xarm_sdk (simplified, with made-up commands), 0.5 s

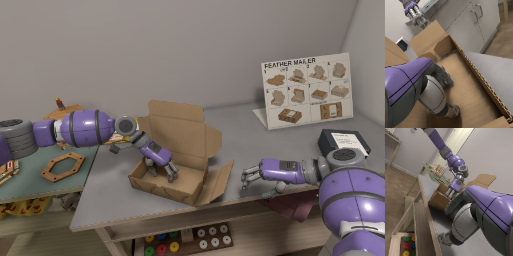R 535 -297 81, 0 44 -90, -1 90 44, 45, tips 15 16 125, 24 76 126, 6 76 125, -10 40 66. L 545 19 18, 1 0 -100, -4 100 0, 47, tips 15 -16 124, 24 -78 126, 6 -78 125, -10 -40 67. Base. Camera 146 -297 558, 75 34 -57, 37 -93 -7
right.set_servo_cartesian([535.1, -297.5, 81.2, 153.6, 0.2, -179.5])
right.set_gripper_position(397)
right.move_thumb(14.6, 16.4, 124.5)
right.move_index(23.7, 76.0, 125.8)
right.move_middle(6.3, 76.4, 125.4)
right.move_ring(-10.2, 40.0, 66.0)
left.set_servo_cartesian([544.8, 19.3, 17.6, 179.9, 0.4, -177.5])
left.set_gripper_position(414)
left.move_thumb(15.2, -16.0, 124.4)
left.move_index(24.3, -77.9, 125.7)
left.move_middle(6.2, -77.7, 125.4)
left.move_ring(-10.0, -39.8, 66.6)
base.move(0.0, 0.0, 0.0)

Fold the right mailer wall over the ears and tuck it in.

right.set_servo_cartesian([536.1, -278.8, 61.7, 152.2, -0.2, -179.5])
right.set_gripper_position(365)
right.move_thumb(14.8, 18.9, 124.3)
right.move_index(23.7, 74.3, 125.3)
right.move_middle(6.3, 75.3, 125.5)
right.move_ring(-10.1, 39.7, 66.5)
left.set_servo_cartesian([542.4, 23.7, 3.5, 177.9, 0.0, -177.7])
left.set_gripper_position(416)
left.move_thumb(15.2, -15.2, 124.4)
left.move_index(23.9, -76.5, 126.5)
left.move_middle(6.1, -78.6, 126.2)
left.move_ring(-9.6, -39.7, 66.8)
